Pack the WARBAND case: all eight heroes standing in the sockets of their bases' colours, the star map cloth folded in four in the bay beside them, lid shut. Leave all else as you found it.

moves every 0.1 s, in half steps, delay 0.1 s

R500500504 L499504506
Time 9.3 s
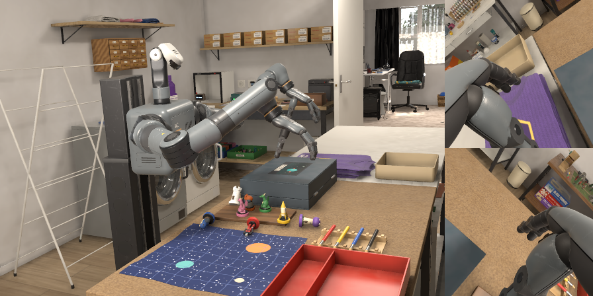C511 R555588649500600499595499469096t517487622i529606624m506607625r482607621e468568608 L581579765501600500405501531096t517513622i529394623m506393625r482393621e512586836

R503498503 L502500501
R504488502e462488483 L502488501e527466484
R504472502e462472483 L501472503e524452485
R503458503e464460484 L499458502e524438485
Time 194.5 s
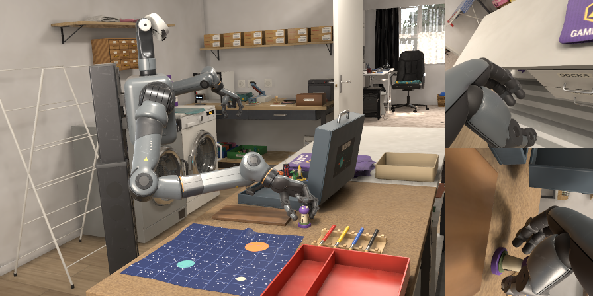C511 R556628619528567431593499537045t516516624i526577625m506577625r487540566e437604633 L511580851500600501405501467045t517484623i526423624m506423624r487459566e404554847

R493476525
R491468529
R491464529
R496474518506504501500
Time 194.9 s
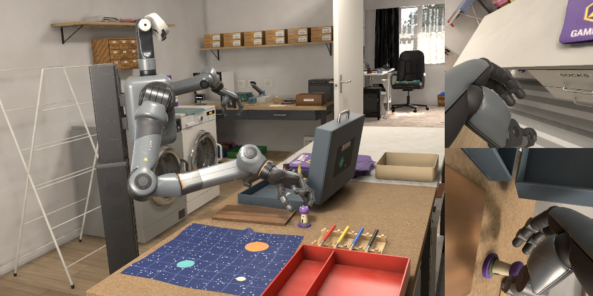C511 R554621624528567432593498537045t516516624i526577625m506577625r487540566e437604633 L511580851500600501405501467045t517484623i526423624m506423624r487459566e404554847

R503484503514508502500
R507482499521510503500
R505476498524514504500
R505470498529516504500
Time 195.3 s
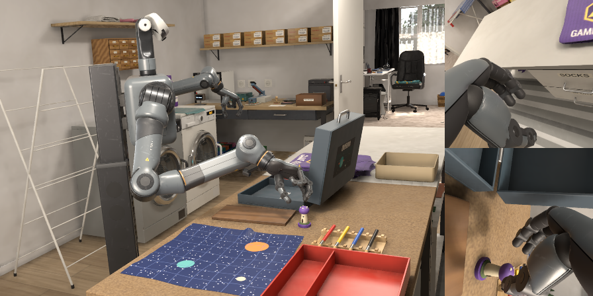C511 R553614626522577440596496529045t516516624i526577625m506577625r487540566e441604634 L511580851500600501405501467045t517484623i526423624m506423624r487459566e404554847

R506472496531516505500
R507476494531516505500
R507482490529518504500
R508486488529518504500
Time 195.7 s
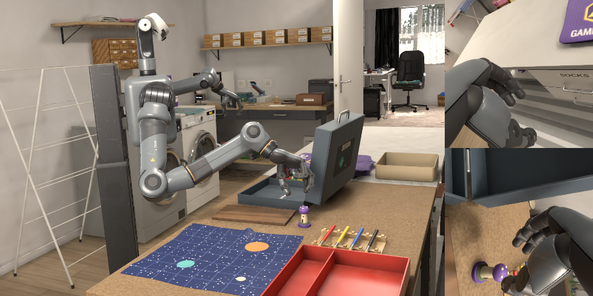C511 R553609625514588455598494518045t516516624i526577625m506577625r487540566e449606634 L511580851500600501405501467045t517484623i526423624m506423624r487459566e404554847

R509492484531516505500t501502500i500499500m500499500
R510498483531516505500
R512504479531518505500
R513510475529518504500
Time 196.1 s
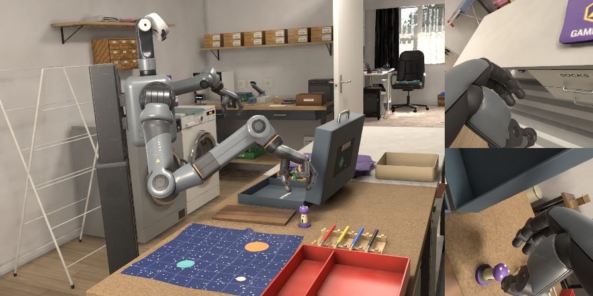C511 R554608622506597475600495504042t517517624i526576625m506576625r487540566e456606636 L511580851500600501405501467045t517484623i526423624m506423624r487459566e404554847

R514514473529516504500
R511514476525514503500
R509512480521512503500
R508510486514508502500
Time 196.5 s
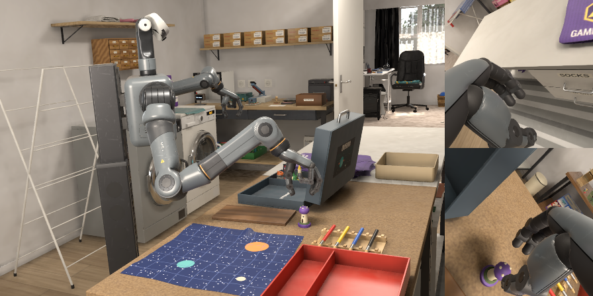C511 R556610617501600495600499492042t517518624i526576625m506576625r487540566e461606637 L511580851500600501405501467045t517484623i526423624m506423624r487459566e404554847

R506508492506504501500
R505506498
R504502500500500500500
hold
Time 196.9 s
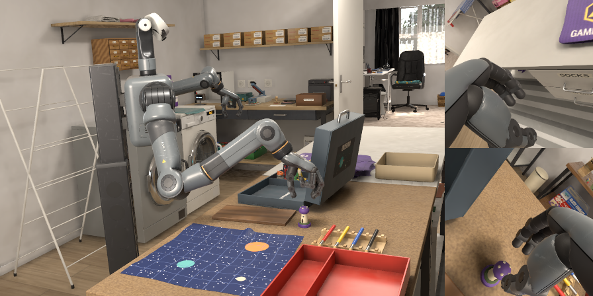C511 R557611616500600500599500489042t517518624i526576625m506576625r487540566e462606637 L511580851500600501405501467045t517484623i526423624m506423624r487459566e404554847

hold
R504526502
R504550502
R504564500
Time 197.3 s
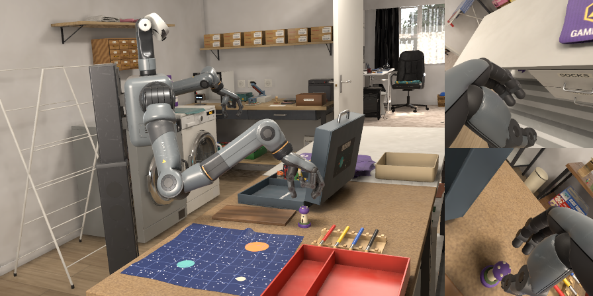C511 R557614616500600500599500489042t517518624i526576625m506576625r487540566e460607639 L511580851500600501405501467045t517484623i526423624m506423624r487459566e404554847

R504564500t500503500i500496500m500497500
R503552499t500505500i499494500m500495500
R502540501t500505500m500495500
R504524502t500505499i500498499m500498499
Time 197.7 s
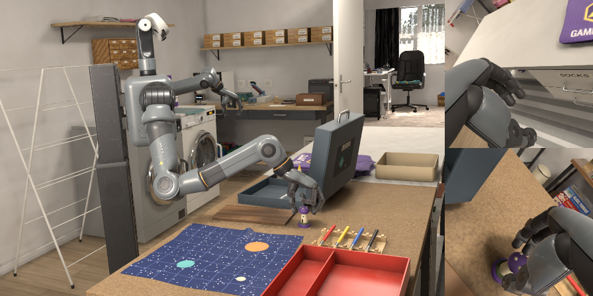C511 R557625616500600500599500489035t517521624i526572625m506573625r487540566e457609641 L511580851500600501405501467045t517484623i526423624m506423624r487459566e404554847

R504510502t500502500i500499500m500498500
Rt500501500
Rt500502500i500498500m500498500
Rt500505500i499494500m500495500
Rt500506500m500495500
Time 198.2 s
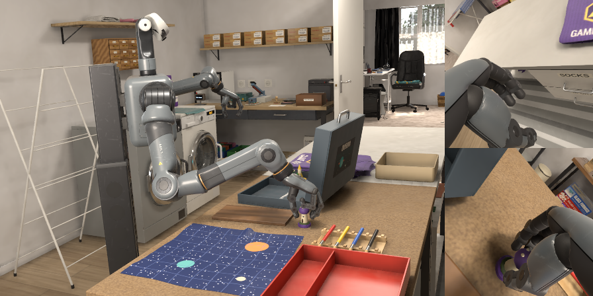C511 R557627616500600500599500489029t517524624i526570625m506570625r487540566e457609641 L511580851500600501405501467045t517484623i526423624m506423624r487459566e404554847

Ri499495500m500495500
Rt500505500i499494500m500495500
Rt500505500i499494500m500495500
Rt499500500i499494500m500499500
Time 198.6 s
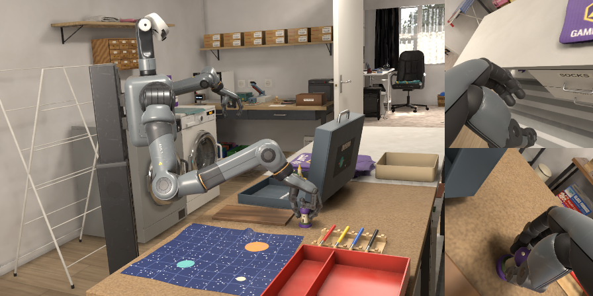C511 R557627616500600500599500489016t517530624i525562625m506564625r487540566e457609641 L511580851500600501405501467045t517484623i526423624m506423624r487459566e404554847

Rt500503499i500498499m500499499
Rt500507498i500497499m500497499
Rt501512496i500497498m500495498r500500497
R502500501t501509498i500497499m500496499
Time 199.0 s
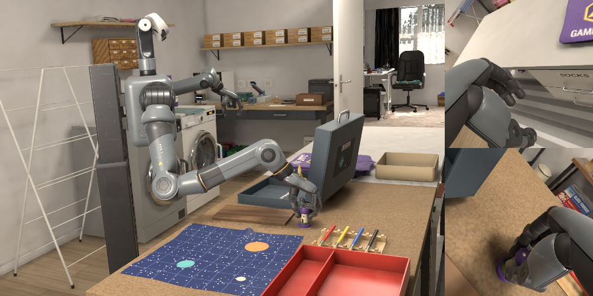C511 R557627616500600500599500489014t517531624i525560625m506563625r487540566e457609641 L511580851500600501405501467045t517484623i526423624m506423624r487459566e404554847

R502482501m500495498r500500497
R504460500502498501500i500496499r500500497
R504432502502496501500r500500497
R500416511500494500500
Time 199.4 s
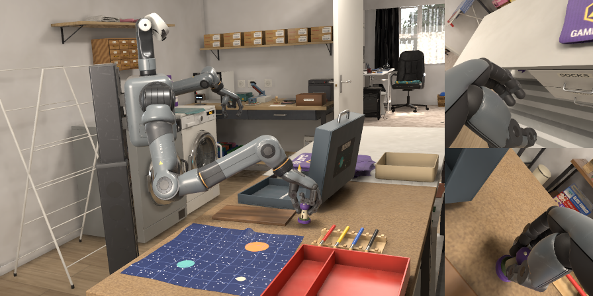C511 R557618616500600500600500490013t517532624i525560625m506563625r487540562e459607639 L511580851500600501405501467045t517484623i526423624m506423624r487459566e404554847

R486424535500494500500r500500497
R473446565500494500500t501508498
R466474585500494500500t501509498r500501498 L506504501
R463494595501494503500t501510497i500496499m500494498r500501498
